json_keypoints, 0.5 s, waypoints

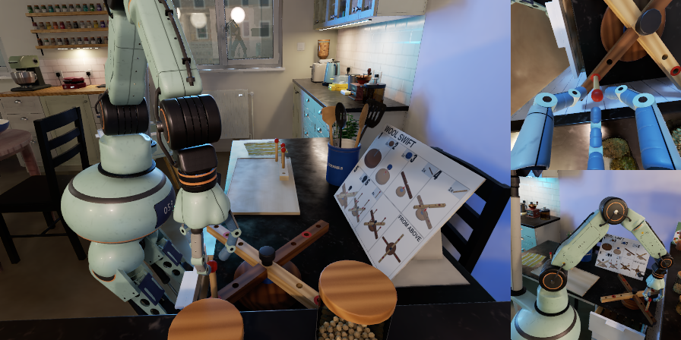R 318 -380 173, 2 1 -100, 87 -50 1, 32, tips 0 -24 147, 21 12 146, -21 12 147. Base. Camera 462 -783 527, -12 91 -40, 99 12 -3
{"arm": {"points": [316.2, -381.3, 293.4, 295.7, -366.9, 173.2, 340.9, -392.9, 173.7], "thumb": [0.0, -24.1, 146.7], "index": [20.9, 12.3, 146.5], "middle": [-20.7, 12.0, 146.7]}, "base": [0.0, 0.0, 0.000]}

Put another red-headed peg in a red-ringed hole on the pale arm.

{"arm": {"points": [329.2, -292.0, 322.6, 308.9, -277.7, 202.4, 353.6, -303.4, 202.8], "thumb": [0.0, -24.1, 146.8], "index": [21.0, 12.5, 146.5], "middle": [-21.0, 12.4, 146.4]}}
